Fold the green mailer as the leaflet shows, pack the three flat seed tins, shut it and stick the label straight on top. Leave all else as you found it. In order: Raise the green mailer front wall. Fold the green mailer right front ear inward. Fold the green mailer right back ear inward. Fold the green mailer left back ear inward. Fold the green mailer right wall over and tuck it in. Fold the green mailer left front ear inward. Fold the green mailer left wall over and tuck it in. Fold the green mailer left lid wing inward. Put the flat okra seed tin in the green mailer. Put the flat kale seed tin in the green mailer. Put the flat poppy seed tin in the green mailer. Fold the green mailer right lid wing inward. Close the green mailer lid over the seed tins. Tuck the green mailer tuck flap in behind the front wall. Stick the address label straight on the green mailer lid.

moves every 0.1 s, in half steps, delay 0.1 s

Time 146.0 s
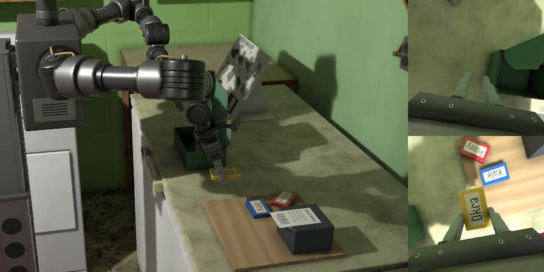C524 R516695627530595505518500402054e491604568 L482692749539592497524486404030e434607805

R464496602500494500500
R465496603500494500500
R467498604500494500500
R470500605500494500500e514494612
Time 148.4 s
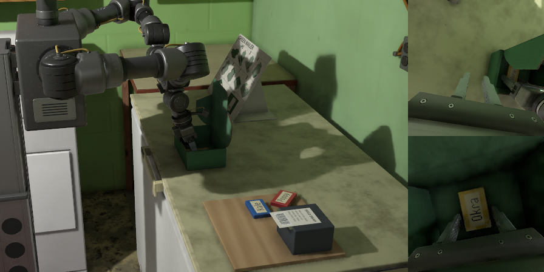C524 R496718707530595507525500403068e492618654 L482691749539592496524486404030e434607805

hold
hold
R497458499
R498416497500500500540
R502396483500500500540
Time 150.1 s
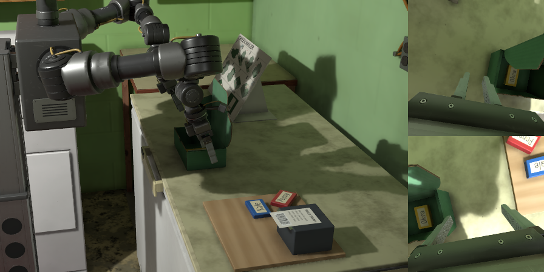C524 R510694654530595508525500403110e500599600 L482692749539592496524486404030e434607805

R550504407
R558506412e472506408
R560506412
R561506414
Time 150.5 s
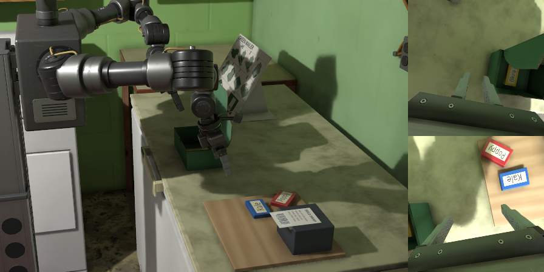C524 R521694635529595508525500403110e495602577 L482691749539592496524486404030e434607805

R561506414
R563508413
R564514419
R564536435
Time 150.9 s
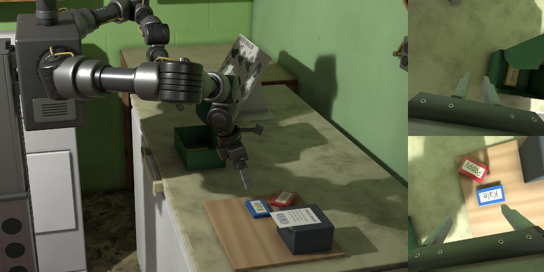C524 R535696617529595508525500403110e489605563 L482691749539592496524486404030e434607805

R561552458499498498500
R539540480
hold
hold
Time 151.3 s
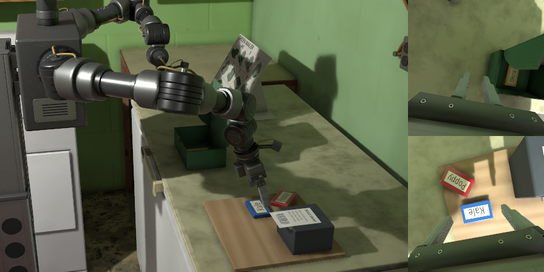C524 R545704609529595508526500403110e488611561 L482692749539592496524486404030e434607805

hold
R496500500
hold
hold
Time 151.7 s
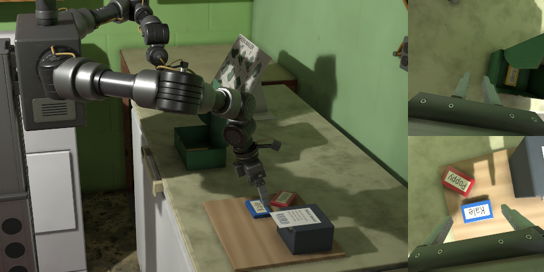C524 R545703609530595508526500403110e488611561 L481691749539592496524486404030e434607805

R494528501500502500500e508506514
R489552502500504500500
R491550501
R496534500
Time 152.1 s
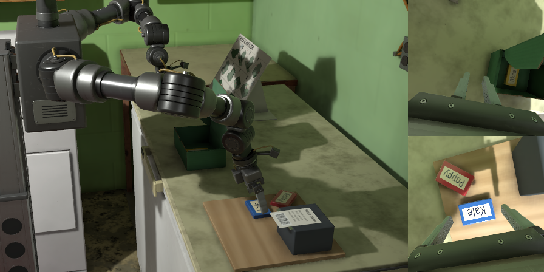C524 R544710610530595507524500403110e489613562 L482691749539592496524486404030e434607805

R497526499
R497522499
R498514501
R498506501
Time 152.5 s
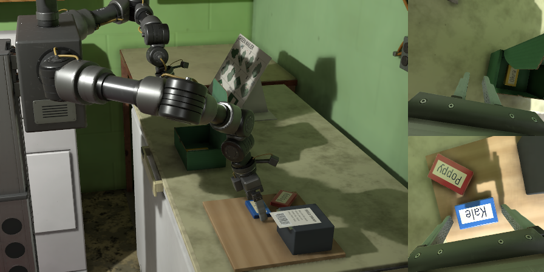C524 R544715610530595507524500403110e490616563 L482691749539592496524486404030e434607805

hold
R497500499500500500468
hold
hold
hold
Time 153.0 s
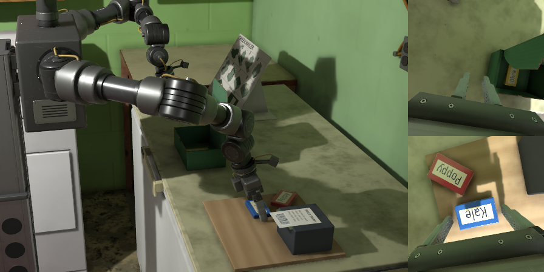C524 R544715610530595507524500403103e490617563 L482691749539592496524486404030e434607805

R497502499
hold
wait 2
R487458501500500500506
R473418506
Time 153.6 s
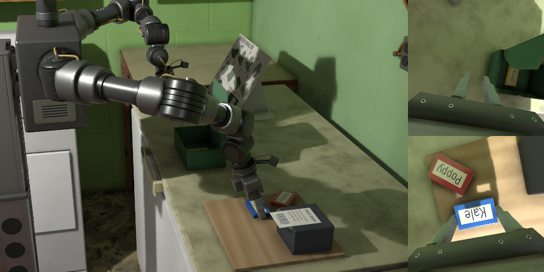C524 R544715610530595507524500403084e490617563 L482691749539592496524486404030e434607805

R460404523
R447418540
R441446562e511462528
R438472577e524470551
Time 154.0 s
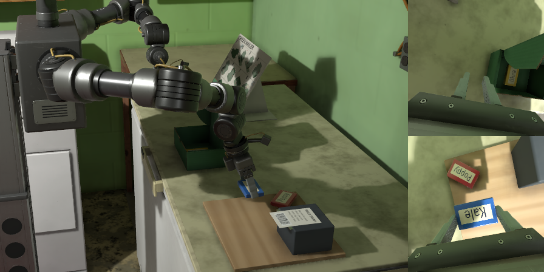C524 R536699614530595507524500403084e487608560 L481691749539592497524486404030e434607805

R435488588e533476569
R433494589e534482575
R432496590e534488584
R433496589e532486592
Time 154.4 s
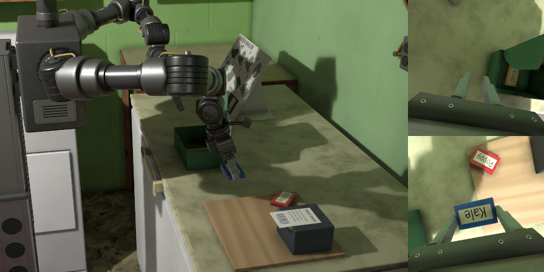C524 R524694631530595507524499403084e493603572 L482692749539592496524486404030e434607805

R439496590e528484601
R445498594e524486606
R454500600e520490611
R462502602e512492618
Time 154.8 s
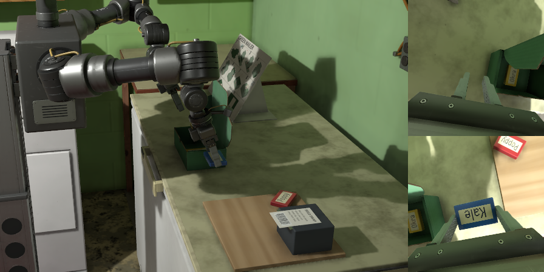C524 R511694650530595507524500403084e499600592 L482691749539592497524486404030e434607805

R466502605
R469502603
R470502605
R472502604
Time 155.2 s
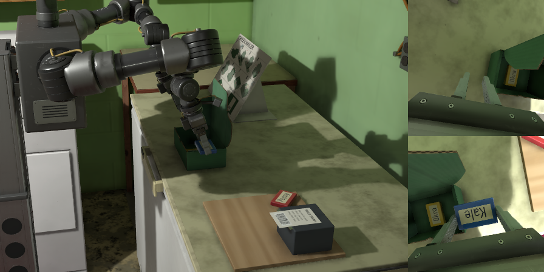C524 R504694672530595507524499403084e500599617 L482691749539592496524486404030e434607805

R472504604502498499500
R472506604e474506600
R473520598
R475540586
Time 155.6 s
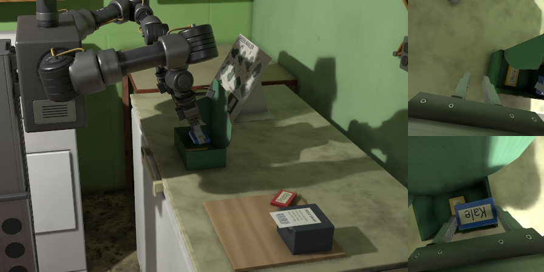C524 R499695694530595507525500403084e496601639 L482691749539592496524486404030e434607805

R482572554
R494590522
R499570503
R500538496
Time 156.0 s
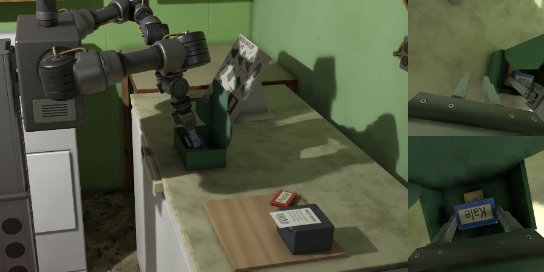C524 R495707707530595507525499403084e492612652 L481692750539592496524486404030e434607805

R498518497
R498516497500502500514
hold
R499506498500500500500
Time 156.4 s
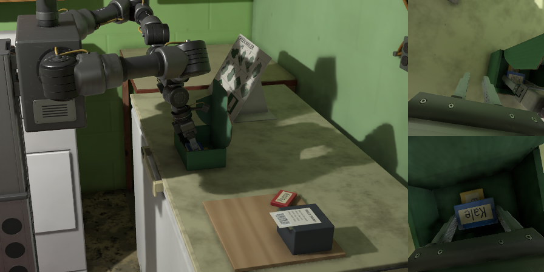C524 R496714707530595508525500403084e492617653 L482691749539592496524486404030e434607805

hold
hold
hold
hold
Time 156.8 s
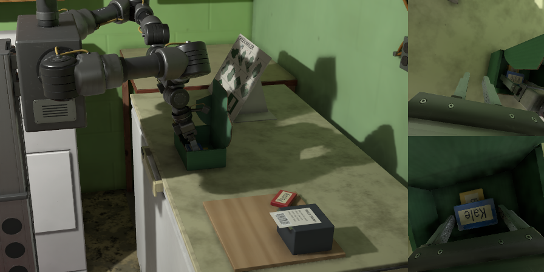C524 R496714707530595508525500403098e492617653 L482691749539592496524486404030e434607805

R497500499
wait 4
R497500499
hold
hold
hold
R498456497
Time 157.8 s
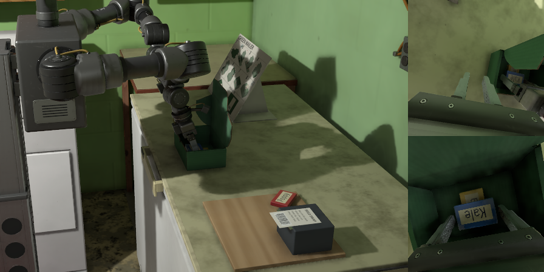C524 R496714707530595508525500403098e492617653 L482691749539592496524486404030e434607805

R499414494500500500512e501428486
R505404472
R509422444
R520452417
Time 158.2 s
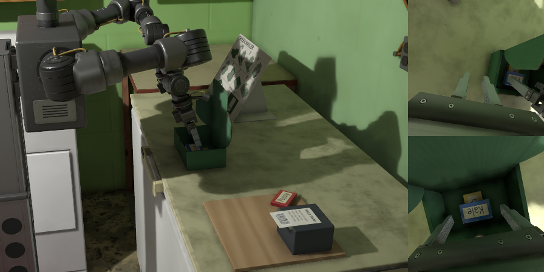C524 R496701705530595508525500403110e493606649 L482692749539592496524486404030e434607805

R525482398
R526498393500504500500
R523500392500510500500
R523498392497518499500e513490410
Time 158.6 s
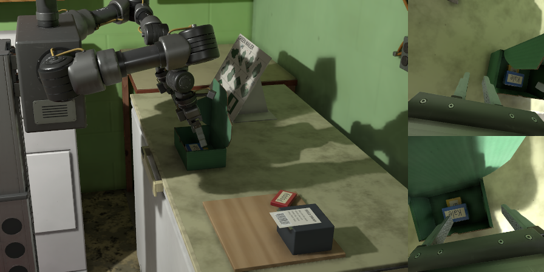C524 R501694685530595508524500403110e498600630 L482691749539592496524486404030e434607805

R523498392497524499500e508490413
R524498394500528500500e502492411
R529502394500528500500e499496406
R542502400500528500500
